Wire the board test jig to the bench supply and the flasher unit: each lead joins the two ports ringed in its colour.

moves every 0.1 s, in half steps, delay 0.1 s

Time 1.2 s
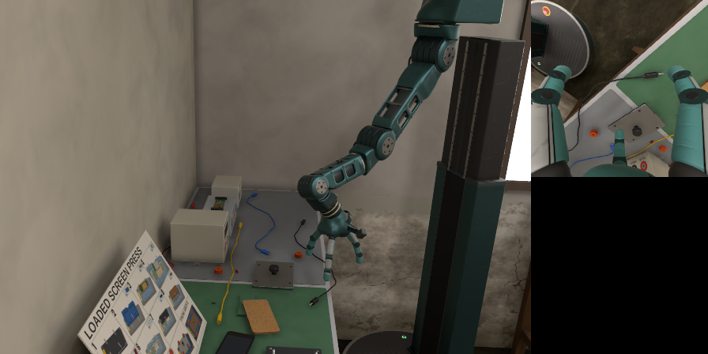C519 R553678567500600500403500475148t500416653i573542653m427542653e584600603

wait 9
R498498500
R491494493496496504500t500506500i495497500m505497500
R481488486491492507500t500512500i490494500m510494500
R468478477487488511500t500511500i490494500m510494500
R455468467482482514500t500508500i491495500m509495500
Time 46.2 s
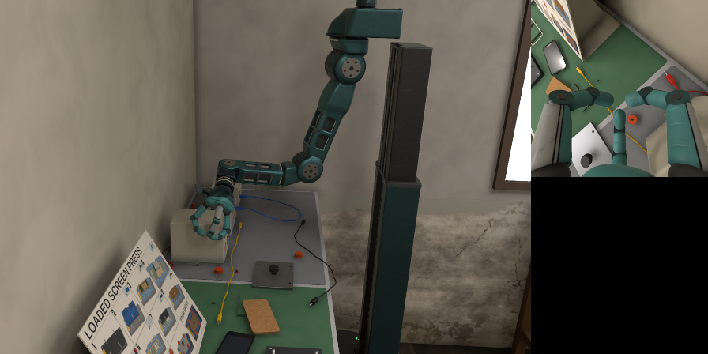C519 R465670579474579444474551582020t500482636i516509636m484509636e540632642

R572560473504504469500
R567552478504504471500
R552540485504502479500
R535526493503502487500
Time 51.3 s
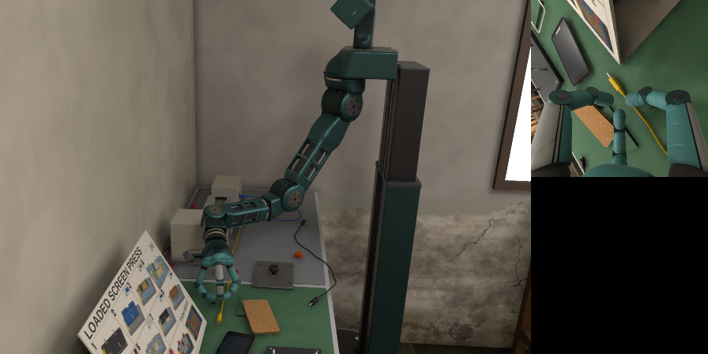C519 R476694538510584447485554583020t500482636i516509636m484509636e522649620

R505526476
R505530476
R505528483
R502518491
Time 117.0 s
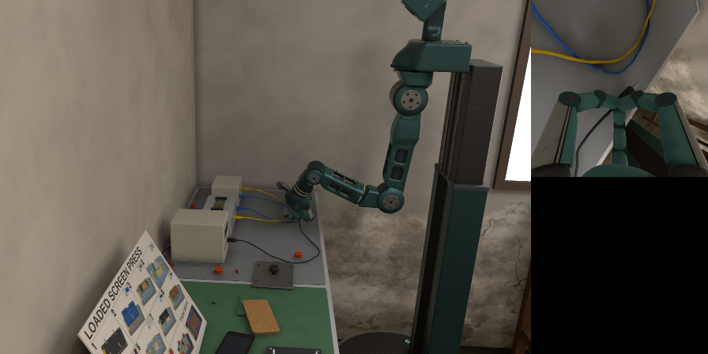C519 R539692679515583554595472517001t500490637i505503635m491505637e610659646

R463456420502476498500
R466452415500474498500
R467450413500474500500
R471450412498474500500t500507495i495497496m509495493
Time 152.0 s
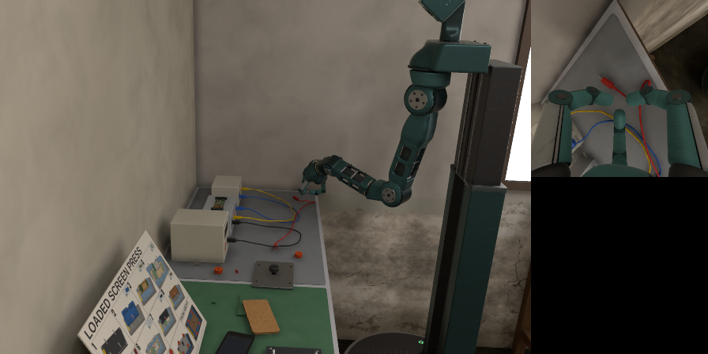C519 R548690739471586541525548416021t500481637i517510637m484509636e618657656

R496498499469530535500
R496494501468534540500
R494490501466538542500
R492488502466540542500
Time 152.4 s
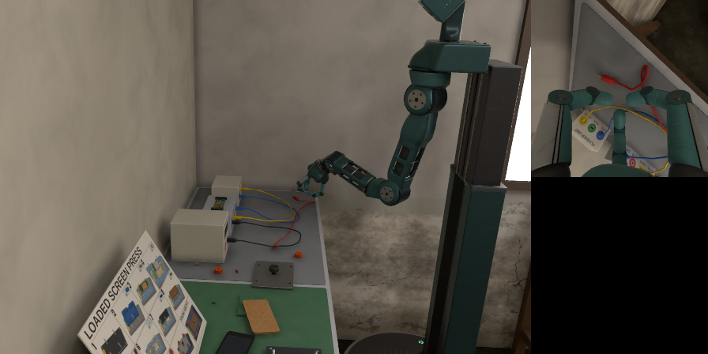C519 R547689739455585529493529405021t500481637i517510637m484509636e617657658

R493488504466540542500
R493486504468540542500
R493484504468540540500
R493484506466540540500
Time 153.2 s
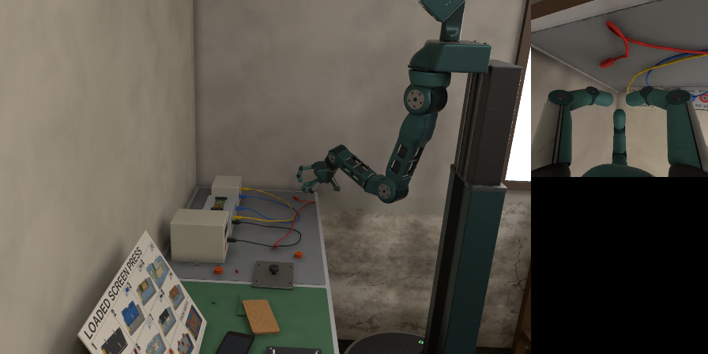C519 R543683740426561530440462429021t500481637i517510637m484509636e616656661

R494494501465544536500
R493500497464542532500
R495502495462542533500
R495506495460544533500
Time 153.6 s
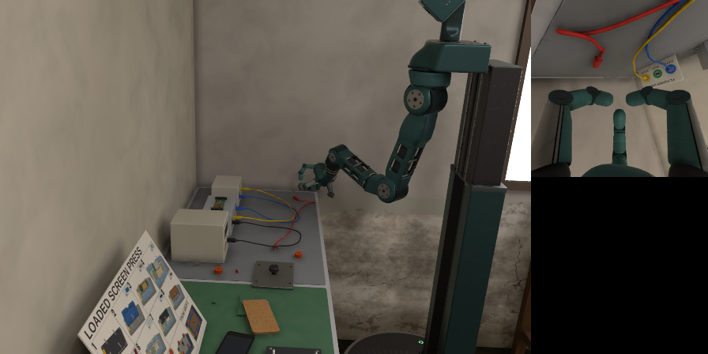C519 R542682741423550539437431464021t500481637i517510637m484509636e616656662

R495508497462546531500
R496508501461546529500
R497510505461546527500
R498510509461546527500
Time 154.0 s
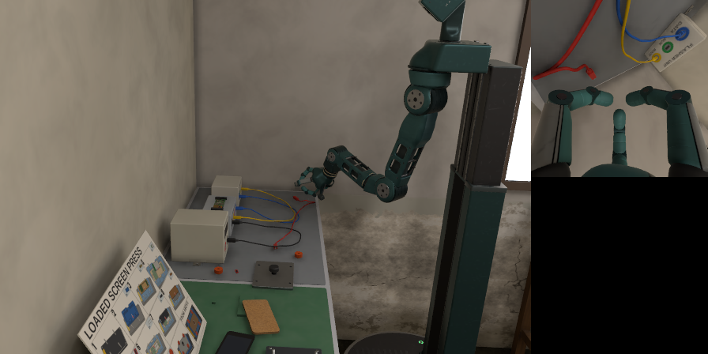C519 R541683741428546552450414507021t500481637i517510637m484509636e615656662

R498512509460546525500
R502512510460546523500
R502514508460548523500
R502514508460548521500
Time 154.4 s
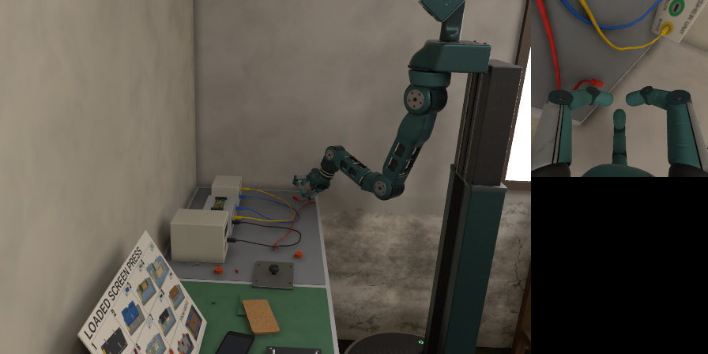C519 R541686743439550561475415546021t500481637i517510637m484509636e613655665

R503516505459548519500
R503516505459546517500
R503516503459546517500
R502514500460542515500
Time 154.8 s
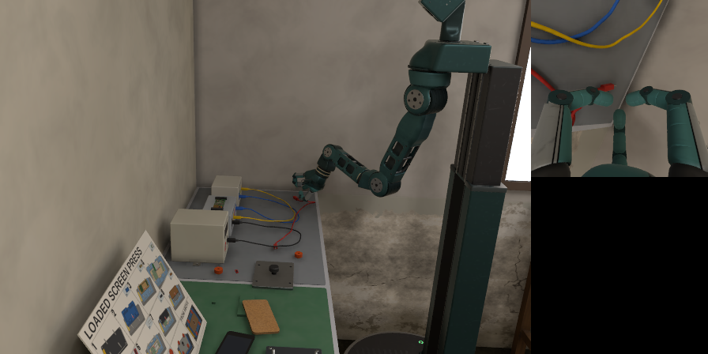C519 R542690744453562563508432573021t500481637i517510637m484509636e611653669

R502512498462538512500
R501510496465534510500
R501508494469530509500
R500508492473526506500
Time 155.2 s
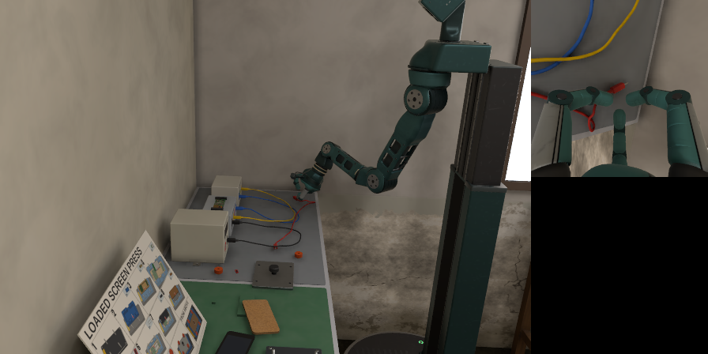C519 R543693743464575556535455582021t500481637i517510637m484509636e609651673

R498506492475522505500
R499502496482516504500
R499502496488510503500
R500502498494506501500
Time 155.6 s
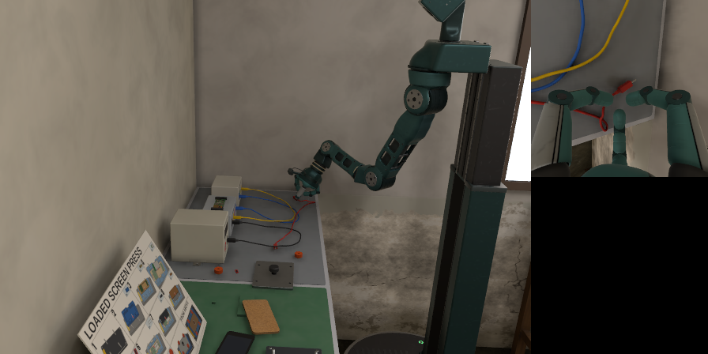C519 R543694742469582548548470582021t500481637i517510637m484509636e608650675

hold
R500500500500500500500
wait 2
R497506507
R493516514
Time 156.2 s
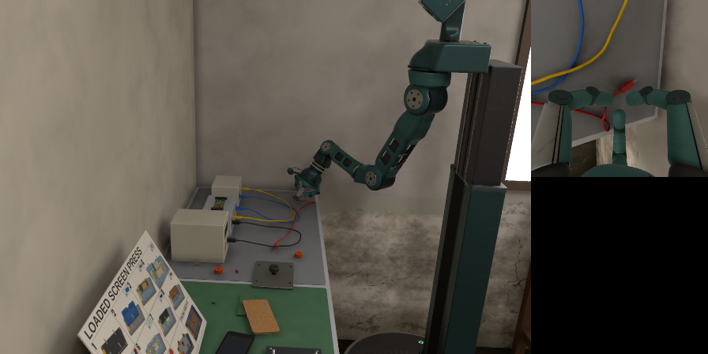C519 R543694741470583547550472582021t500481637i517510637m484509636e607650676

R490526521
R489530523
R491526516
R495520507
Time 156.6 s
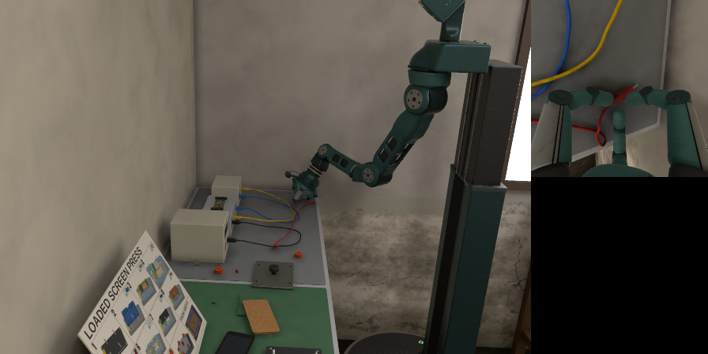C519 R540700746470583547550472582021t500481637i517510637m484509636e605648679

R498512502
R500506500
hold
hold
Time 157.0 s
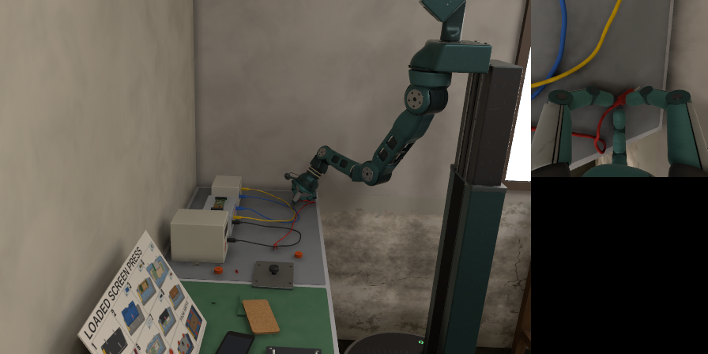C519 R540701746470583547550472582021t500481637i517510637m484509636e605647680

Rt500505500i495497500m504498500
R500506502
Rt500505500i495497500
Rt500504500i495497500m504498500
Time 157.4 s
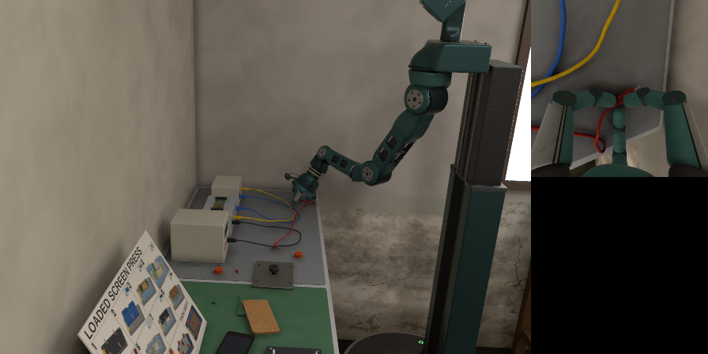C519 R540702746470583547550472582013t500486637i513507637m486508636e605647680

Rt500504500i495497500m504498500
Rt500505500i500500499m504498500
R502506498498500500500t500499499i501501500m504498500
Rt500501498i498499499m502499499
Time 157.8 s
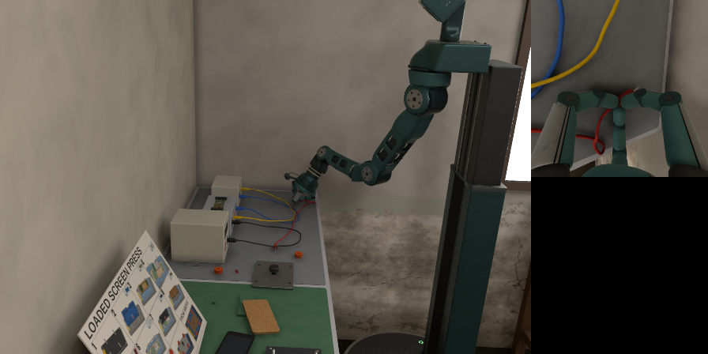C519 R540702747470583547550472582006t500490637i510506636m490506637e605647680

Rt500504497i494496497m505497496
R500504498t500506497i493496496m505497495
Ri493496496m506496495
R500502498t500506496i494496497m507496494
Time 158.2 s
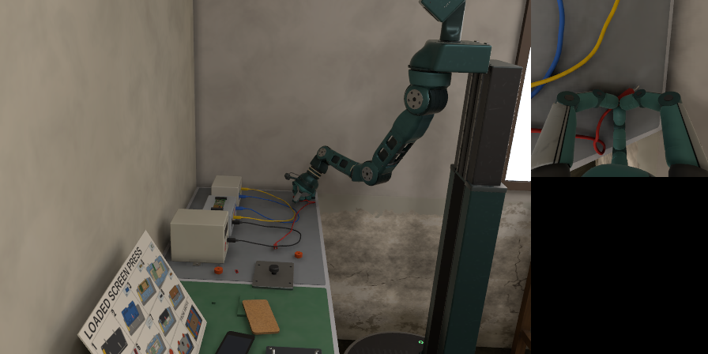C519 R540702747470583547550472582003t500490637i507504634m491505637e605647680

R500496498t500506496i495497498m508496494
R501488496i495497497
R501476496i496498498
R503468495t500505497i497498499m506496496
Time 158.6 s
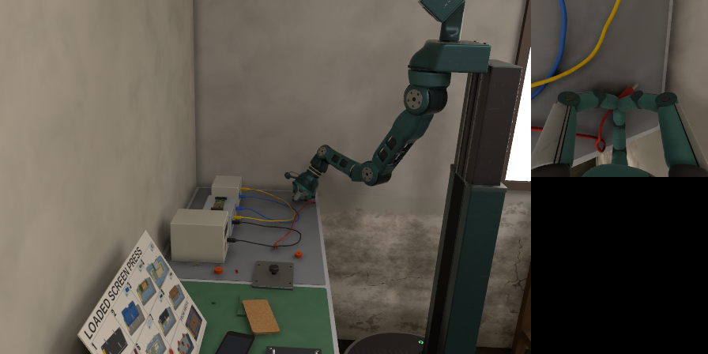C519 R540700746470583547550472582001t500490637i505503634m491505637e605647680

R503472497
R503480497m507496495
R502490498t500506496
hold
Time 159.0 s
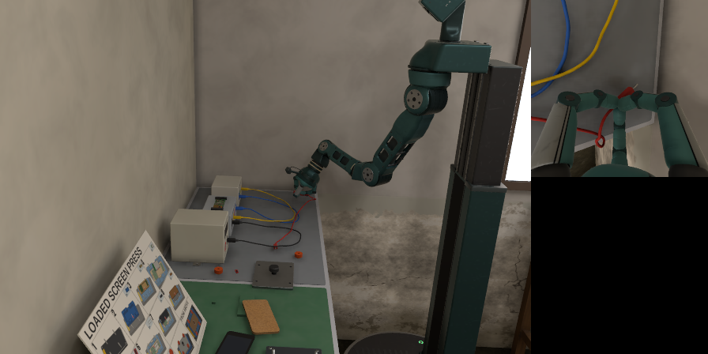C519 R541695745469583547550472582001t500490637i505503634m491505637e605648679

hold
hold
hold
hold
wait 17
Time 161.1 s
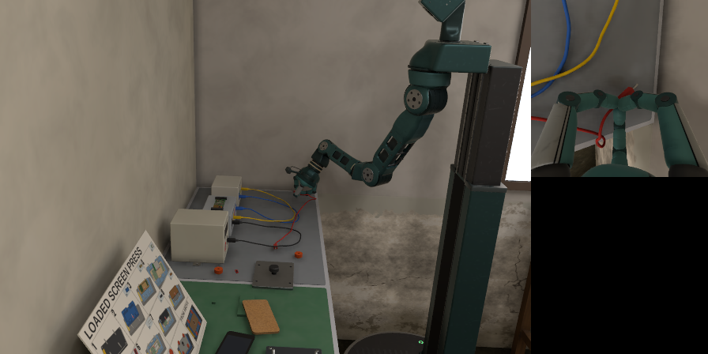C519 R541695745470583547550472582001t500490637i505503634m491505637e605648679

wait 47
R498498502
R495488507500498500500
R489474515500494502500
R481452527500488502500
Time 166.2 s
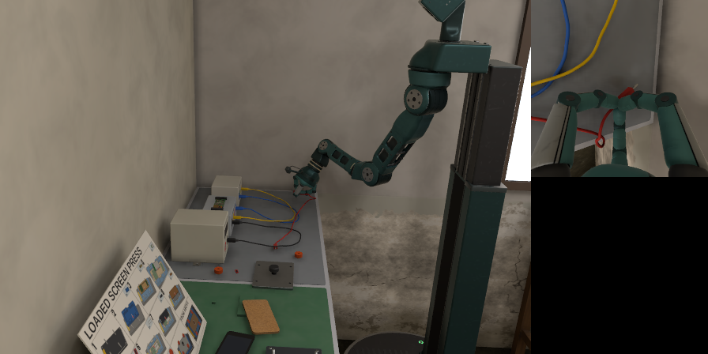C519 R540694746469583547550472582001t500490637i505503634m491505637e605647680

R475434534500482500500
R467420538500478500500
R462414533500476502500
R451416521500472502500i496498497
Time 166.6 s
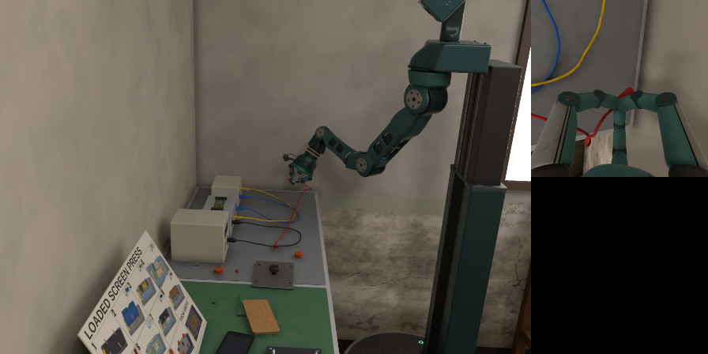C519 R535681752463583543540472588001t500490637i505503634m491505637e600640689

R440424507502468502500t500507496i495497497m508495494
R430442488502468502500t500507495i494497496m509495493
R422462470503470503500t500508495
R418486452500472502500t500507495
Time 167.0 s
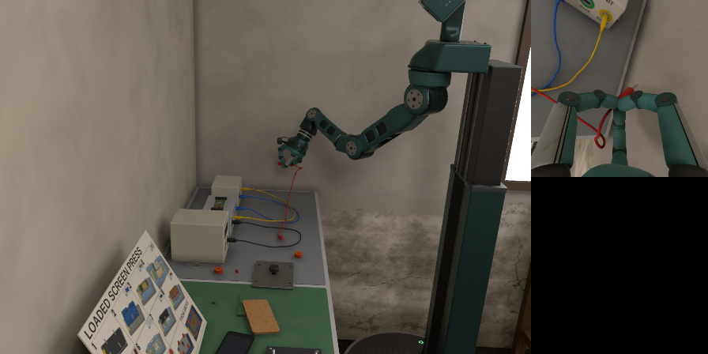C519 R522665754453581535520471594001t500490637i505503634m491505637e591628699

R422504441500474502500t500506496i496498498m507496495
R428516434502476502500
R435526428502478502500
R444530422500478502500
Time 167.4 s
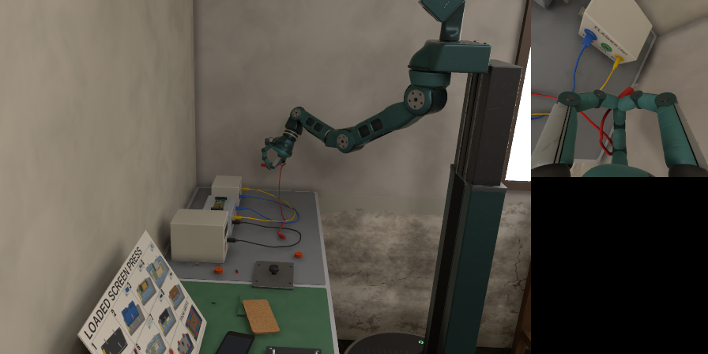C519 R506665742446580525501471596001t500490637i505503635m491505637e582622696

R454534418500480502500
R465540413500480502500
R473544412502480502500
R483544410502482502500
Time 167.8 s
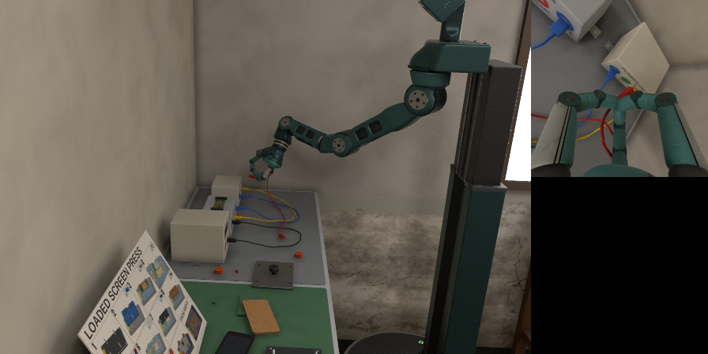C519 R495672724442580517487470594001t500490637i505503635m491505637e577625689

R490544408500482502500
R501546408500482502500
R507546410500484502500
R512544412500484500500
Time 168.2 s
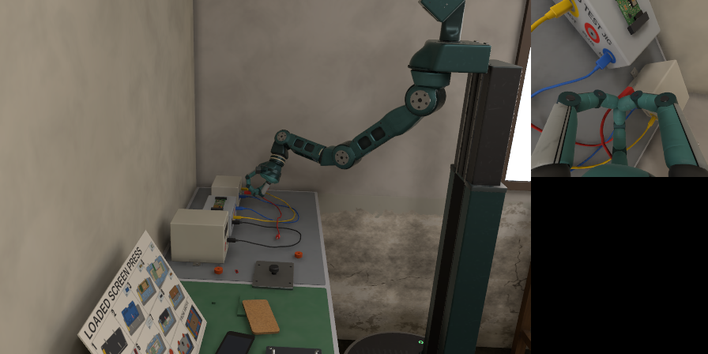C519 R492682704439579510474468591001t500490637i505503635m491505637e578633678

R513540415500484500500
R503534430500488500500
R495526450500490500500
R490514472
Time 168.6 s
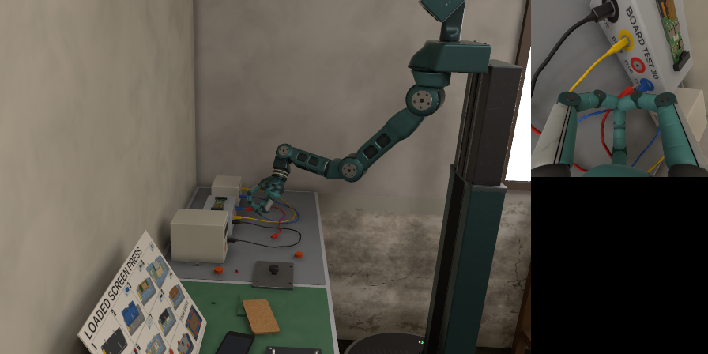C519 R494690686438579504465468588001t500490637i505503635m491505637e582640669

R489506488
R491502498
hold
R498498500
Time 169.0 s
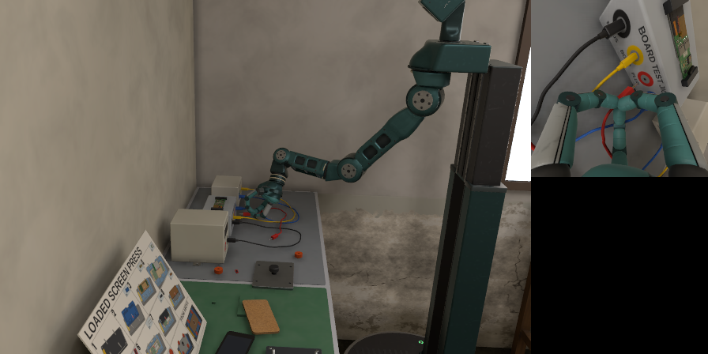C519 R492693683439579503463468587001t500490637i505503635m491505637e581640668

hold
hold
hold
R500500500
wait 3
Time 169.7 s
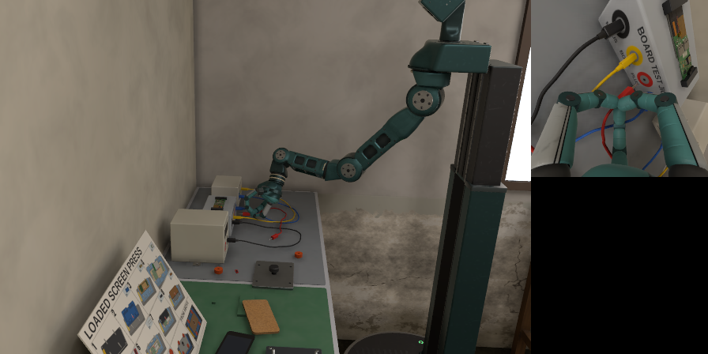C519 R492693683438579503463468587001t500490637i505503635m491505637e581639668

hold
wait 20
R494500501498500502500
R486498503498502502500
R480498504498502502500
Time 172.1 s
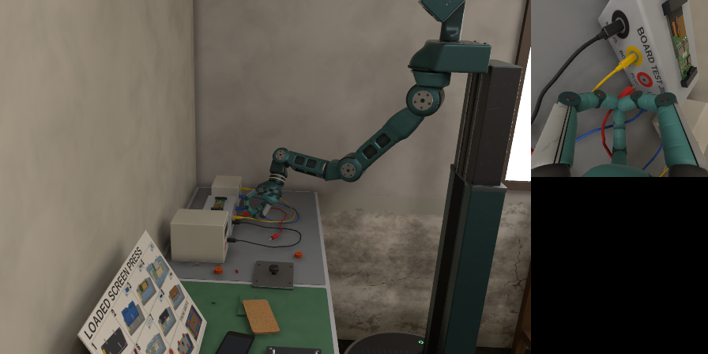C519 R492693683438578502463468587001t500490637i505503635m491505638e581639668

R480498502498502502500
R484498501
R490498500
R494500501
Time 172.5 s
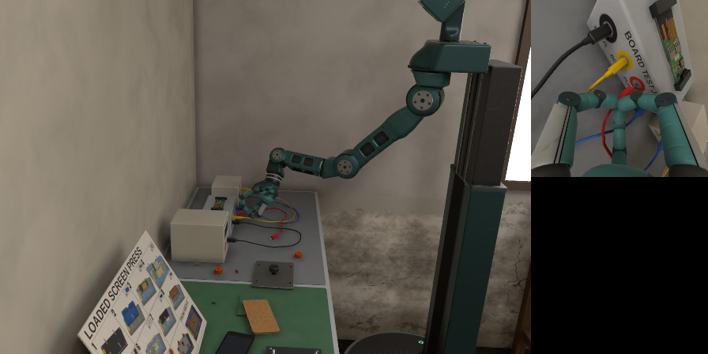C519 R488692683437578503465469588001t500490637i505503635m491505638e578637669

hold
hold
hold
hold
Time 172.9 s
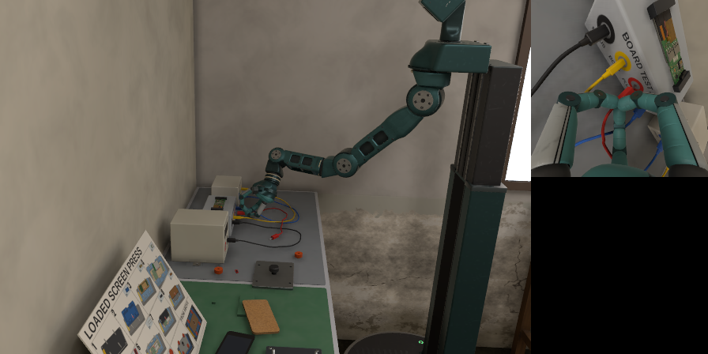C519 R487692683437578502465468588001t500490637i505503635m491505638e577636670

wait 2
R496500499t500510493i492495493m512493490
R490500500t500514489i486492487m518490484
R486500501t500517486i483490483m521488479
R485500499t500519484i481489481m523487476
